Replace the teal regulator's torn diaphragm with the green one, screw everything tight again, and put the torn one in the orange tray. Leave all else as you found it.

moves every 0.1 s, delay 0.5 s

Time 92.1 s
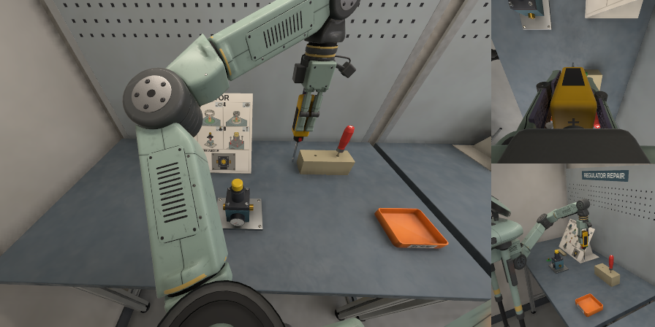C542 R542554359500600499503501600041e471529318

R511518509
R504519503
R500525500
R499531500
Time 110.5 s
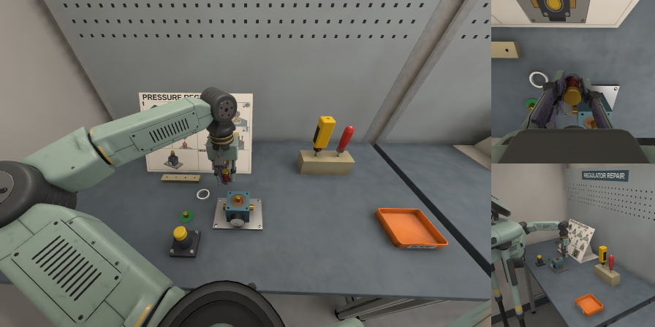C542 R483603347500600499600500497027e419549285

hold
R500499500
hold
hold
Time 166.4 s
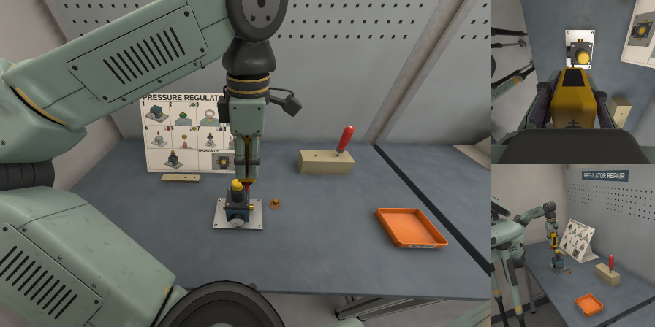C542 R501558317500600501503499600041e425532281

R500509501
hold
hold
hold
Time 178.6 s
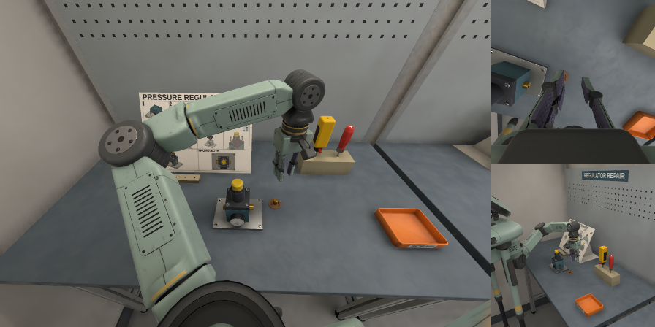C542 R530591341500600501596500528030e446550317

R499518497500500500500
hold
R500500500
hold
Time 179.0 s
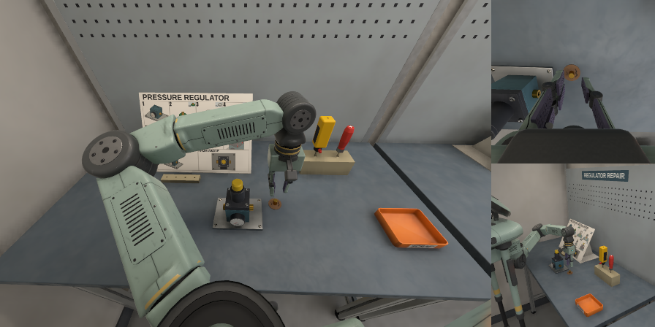C542 R525601334500600500600500498030e439554313

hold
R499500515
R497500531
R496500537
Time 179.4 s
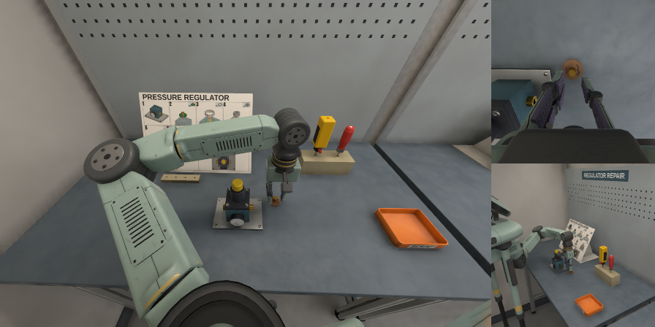C542 R525607332500600500600500497030e437558313

R496500534
R498500520
hold
R500500501
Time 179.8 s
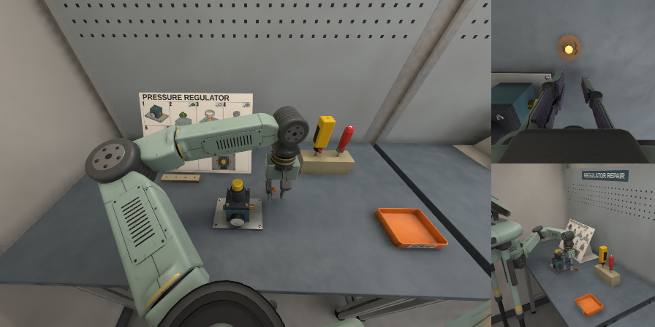C542 R524607336500600500600500497030e437559313

hold
R500501500
R500509500
R500516501
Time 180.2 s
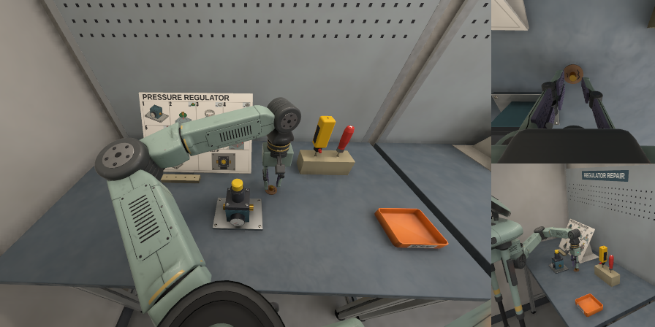C542 R523607347500600499600500497030e440560315

R500515501
R500508500500500500478
R500504500
R500502500
hold
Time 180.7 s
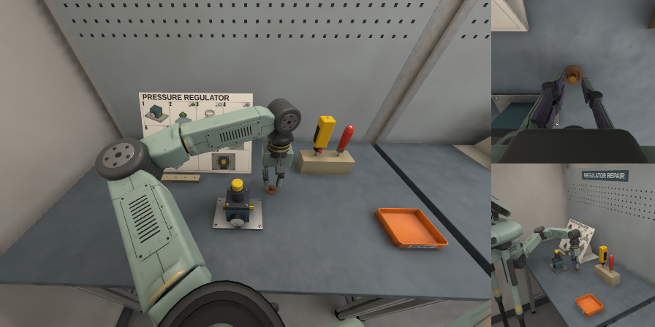C542 R523609348500600500600500497030e440560316

hold
hold
hold
R500500500500500500496
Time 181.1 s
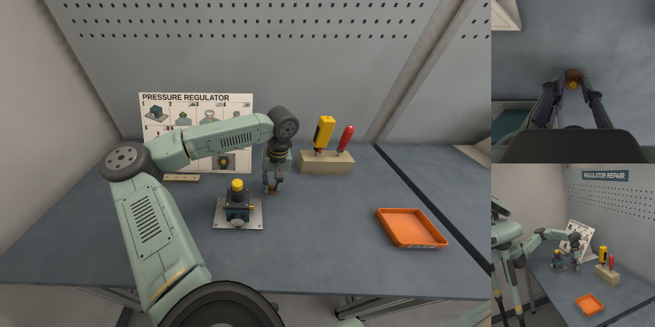C542 R523613348500600500600500497026e439563316

hold
hold
R500495500
R501489500
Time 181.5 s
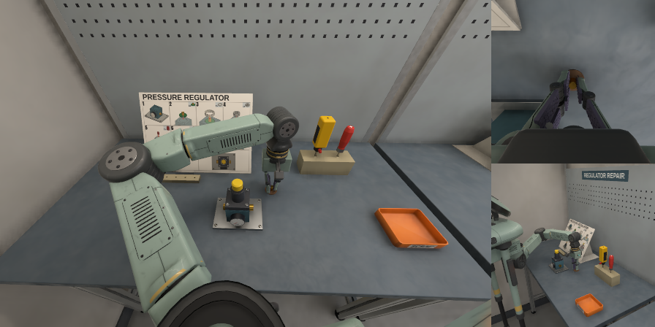C542 R523613348500600500600500497012e439563316

R506481498
R514477494
R529481488
R543490483
R552495480
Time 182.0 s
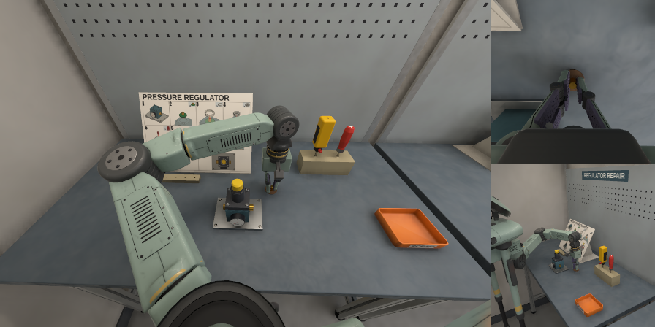C542 R523612348500600500600500498011e439562316

R554497479
R554497479
R553497479
R553497479
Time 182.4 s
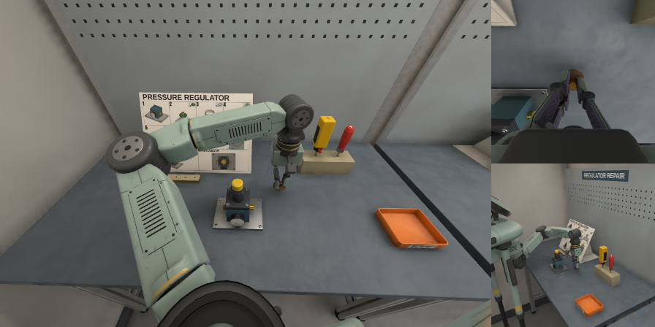C542 R532604344500600500600500498011e444557318

R553497479
R553497480
R554497479
R554497479
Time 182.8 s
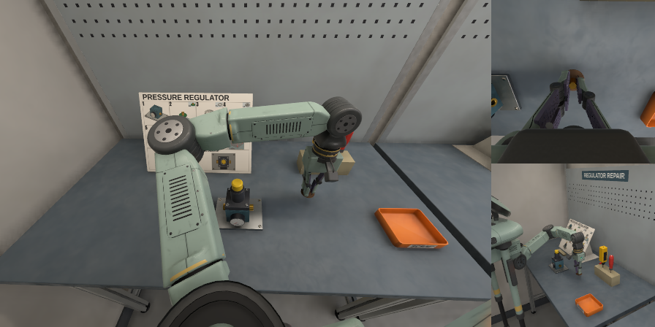C542 R554603336499600500600501498011e463553327

R553497479
R554497479
R554498479
R554497479
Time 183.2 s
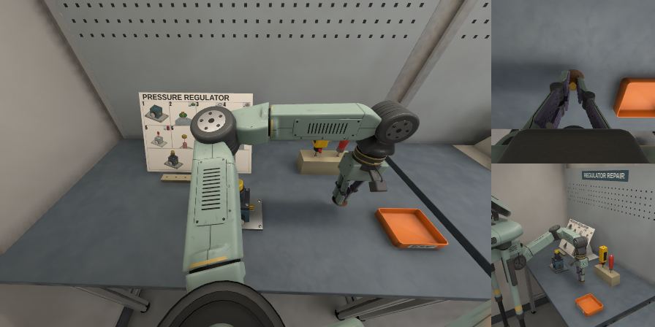C542 R577601327499600499600501498011e484550331

R550498480
R539503485
R526509490
R512508497
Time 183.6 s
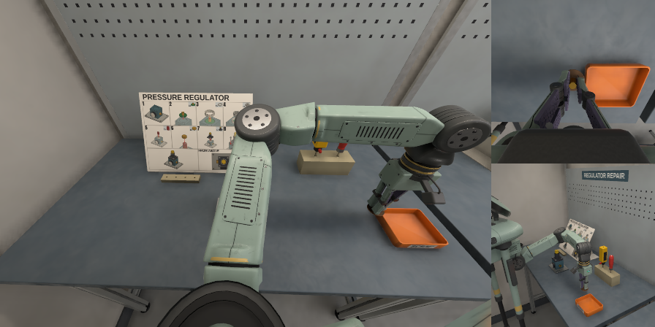C542 R599600318499600499600501498011e507548330

R504504499
hold
hold
R500509501
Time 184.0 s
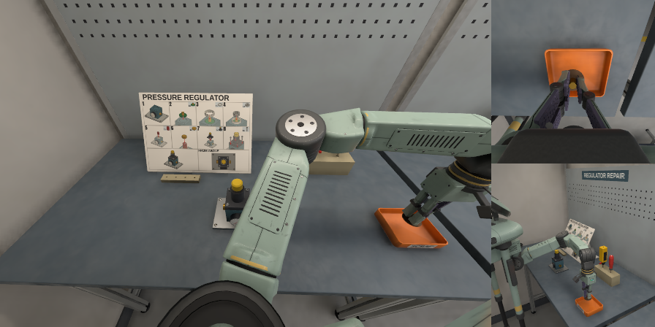C542 R617601311499600500600501497011e528549325

R500518501
R499522500
R499519500
R500514500
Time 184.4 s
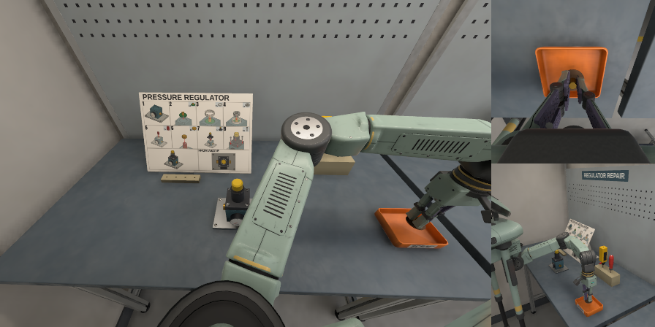C542 R619602310500600500600500498011e530550324

R500509500500500500518
hold
R500500500
hold
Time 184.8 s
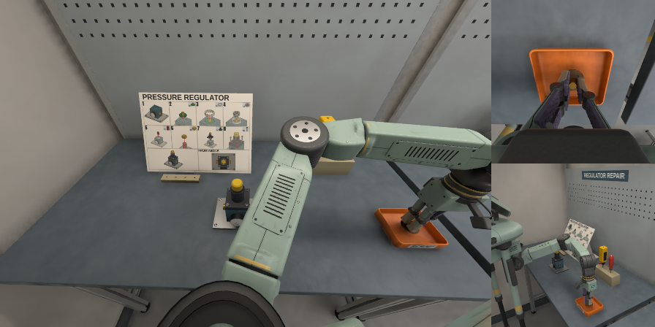C542 R619609310500600500600500497011e530553325

hold
hold
R500482500500500500530
R500463500
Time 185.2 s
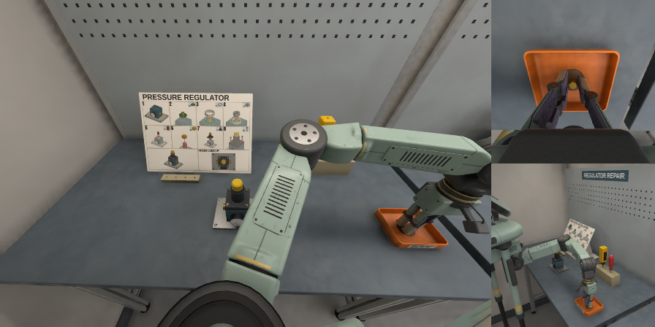C542 R619612310500600500600500497022e530555326

R500449500
R500446500
R500449500
R500458500
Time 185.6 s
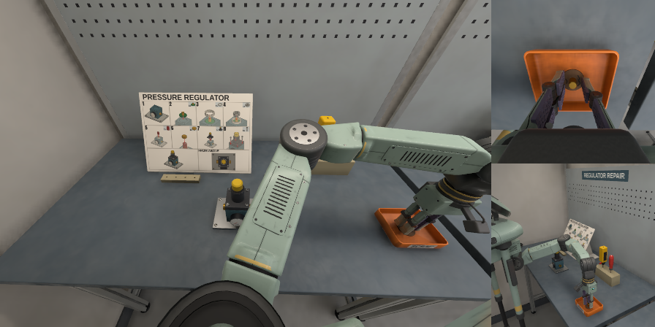C542 R619612310500600500600500497029e530554326

R500475500
hold
hold
hold
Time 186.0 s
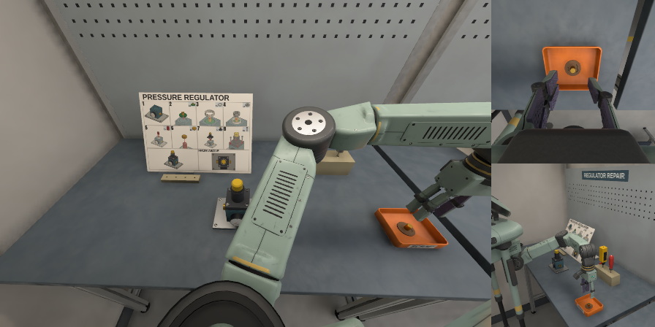C542 R619591310500600500600500497057e531546323

hold
hold
hold
hold
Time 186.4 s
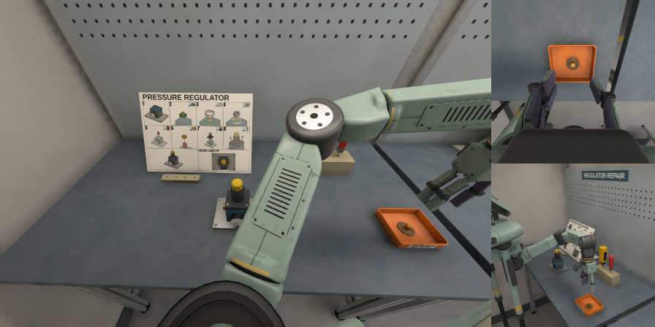C542 R619582310500600500600500497059e532541320

hold
hold
hold
hold
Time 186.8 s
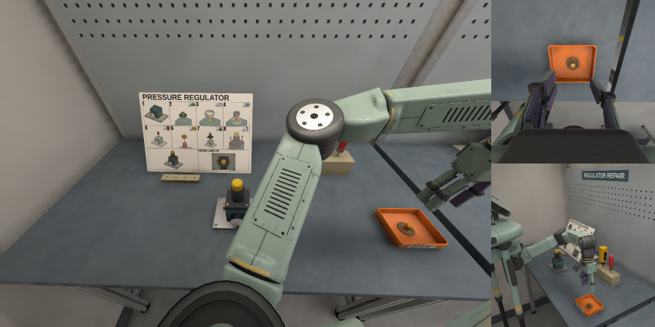C542 R619582310500600500600500497059e532541320

hold
hold
hold
hold
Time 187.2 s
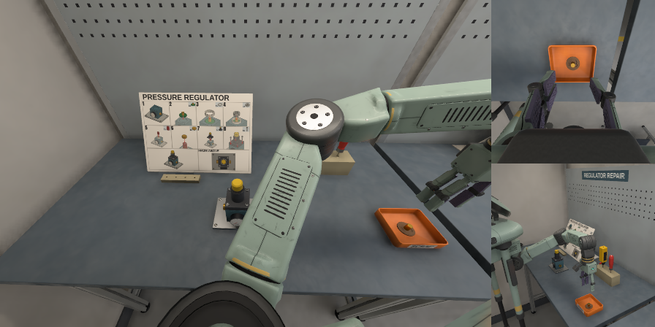C542 R619582310500600500600500497059e532541320

done
